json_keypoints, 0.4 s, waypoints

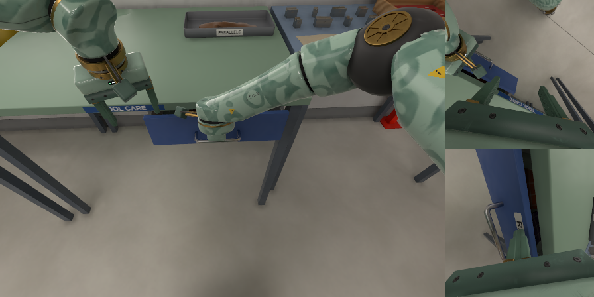R 642 -4 816, 66 1 -75, 75 3 66, 0. L 526 167 966, 14 0 -99, -32 95 -5, 81. Base. Head -3 52. Camera 179 -4 1276, 61 -3 -79, -5 -100 0
{"right": {"points": [562.3, -6.0, 906.1, 634.1, -4.8, 809.4, 649.1, -4.2, 822.6]}, "left": {"points": [509.7, 166.9, 1084.8, 509.8, 214.5, 963.6, 542.5, 119.0, 968.2]}, "base": [0.0, 0.0, 0.000], "head": [-0.053, 0.909]}

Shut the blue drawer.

{"right": {"points": [576.2, -5.1, 903.8, 649.5, -4.1, 808.3, 664.4, -3.5, 821.9]}, "left": {"points": [510.0, 167.3, 1084.6, 510.1, 214.8, 963.4, 542.7, 119.4, 968.0]}}
